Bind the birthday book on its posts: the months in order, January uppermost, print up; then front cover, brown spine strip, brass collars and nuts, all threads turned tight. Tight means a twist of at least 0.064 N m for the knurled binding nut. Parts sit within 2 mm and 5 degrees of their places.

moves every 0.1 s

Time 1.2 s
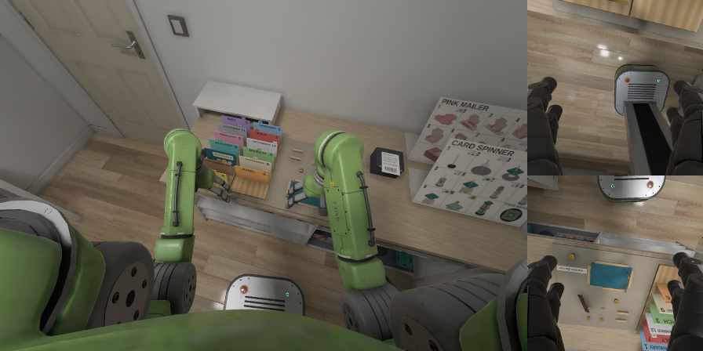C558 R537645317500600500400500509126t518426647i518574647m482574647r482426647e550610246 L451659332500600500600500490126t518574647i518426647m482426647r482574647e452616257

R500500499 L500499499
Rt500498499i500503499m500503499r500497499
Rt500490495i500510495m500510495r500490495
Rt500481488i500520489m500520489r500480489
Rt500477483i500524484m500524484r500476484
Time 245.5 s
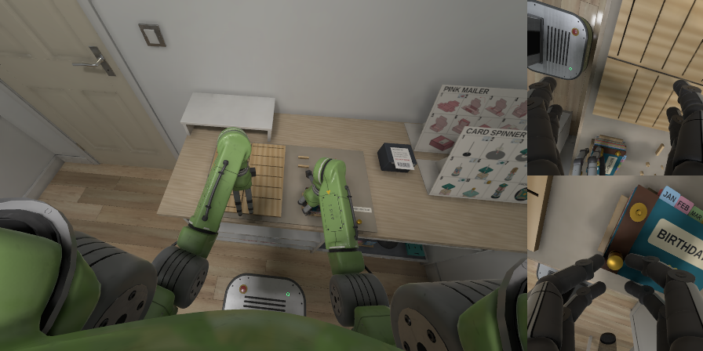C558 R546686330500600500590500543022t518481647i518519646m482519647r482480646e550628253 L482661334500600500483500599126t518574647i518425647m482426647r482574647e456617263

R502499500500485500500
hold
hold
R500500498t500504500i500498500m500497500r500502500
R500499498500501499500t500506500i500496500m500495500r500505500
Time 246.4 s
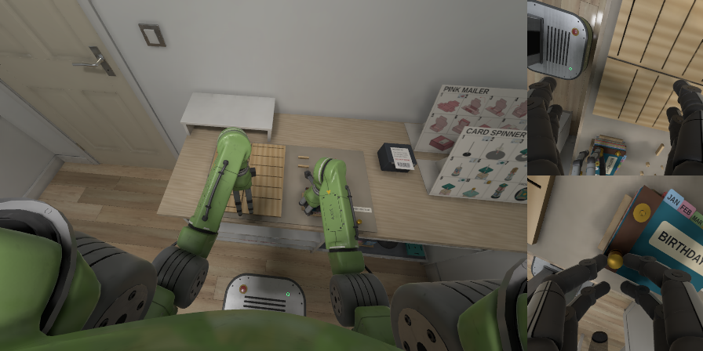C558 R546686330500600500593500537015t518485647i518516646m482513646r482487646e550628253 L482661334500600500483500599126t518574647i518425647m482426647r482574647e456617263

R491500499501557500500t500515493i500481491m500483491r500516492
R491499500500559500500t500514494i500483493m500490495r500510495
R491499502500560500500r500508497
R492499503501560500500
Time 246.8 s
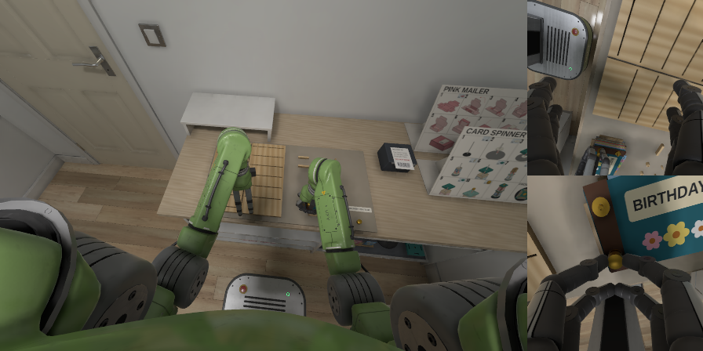C558 R543686330501600500591499458012t518487646i518515646m482505642r482494643e549631254 L482661334500600500483500599126t518574647i518425647m482426647r482574647e456617263

R493499505501560500500
R494499506501559501500t500513495m500492497
R496499507500559501500
R498499508500560500500t500512495i500484493m500493497r500507497
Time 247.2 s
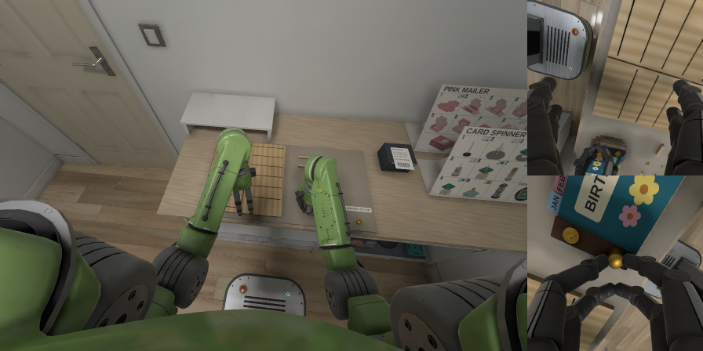C558 R540686333500600500529500404012t518487646i518515646m482505643r482494643e549633257 L482661333500600500483500599126t518574647i518425647m482426647r482574647e456617263

R500499508500560500500t500511496i500486495m500494498r500505498
R501499508501560500500t500510496i500487495m500496498r500504498
R503499507501560500500t500509497i500488496m500497499r500503499
R505499506500560500500t500508497i500490496m500498499r500501499
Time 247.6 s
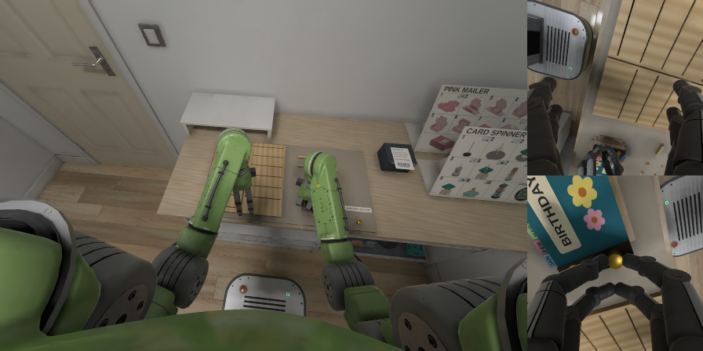C558 R541686336501600500448501415013t518486647i518515646m482506643r482493643e548635260 L482661333500600500483500599126t518574647i518425647m482426647r482574647e456617263

R506500505500559500500i500491497m500499500r500501500
R507500504500559500500t500507497i500492497m500500501r500499500
R508499502501560500500i500493497m500501500
R509499500501560500500t501506498i500494498m500501500r500499500
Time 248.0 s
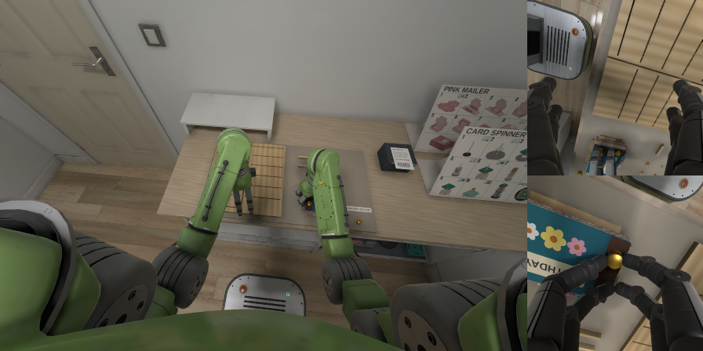C558 R544686338501600500402501482013t518486647i518515646m482507644r482492644e549636263 L482661333500600500483500599126t518574647i518425647m482426647r482574647e456617263

R509500498501560500500
R509500497500560501500t500507498i500492498m500499500r500501500
R507500495500559501500t500508497i500491497m500498499r500502499
R506500493500559500500
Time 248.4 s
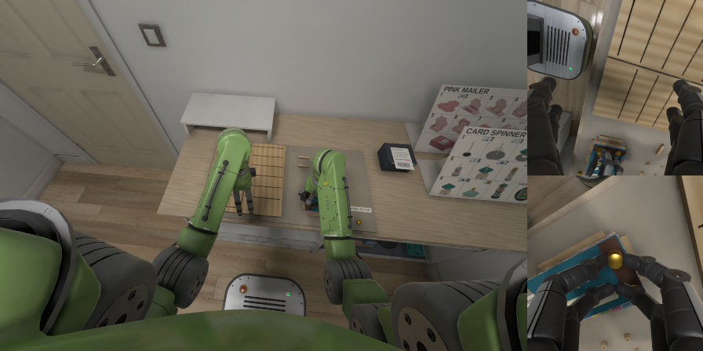C558 R547686338500600500421500561013t518486647i518515646m482507644r482492644e550638262 L482661333500600500483500599126t518574647i518425647m482426647r482574647e456617263

R505499492500559500500t500507497i500493497m500499500r500501500
R504500491500560500500i500494498m500501501r500499501
R502500491501560500500t500506498
R500499491501560500500
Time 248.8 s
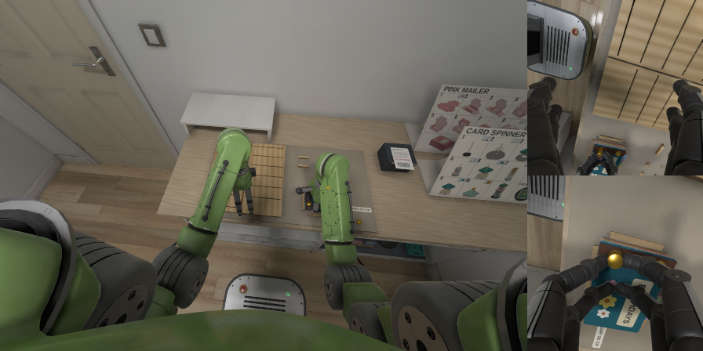C558 R549686334500600500493500600014t518486647i518516646m482507644r482491644e550640259 L482661334500600500483500599126t518574647i518425647m482426647r482574647e456617263

R498500490500559500500
R497500491500556500500t500504499i500495499
R497500494500537500500t500501500i500498500
R499500498500512500500t500499500i500501500
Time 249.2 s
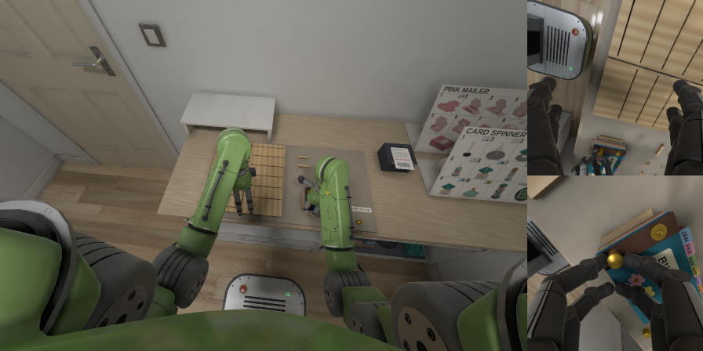C558 R548686331500600500560499580015t518486647i518516647m482507644r482491644e550641256 L482661334500600500483500599126t518574647i518425647m482426647r482574647e456617263

R502500502500479500500t500499500m500502500r500498500
R503500506500455500500t500498499i500502499m500503500r500497500
R502499508500443500500t500498499i500503499m500504500r500497500
R501499509500440499500t500496500i500504500m500504500r500496500
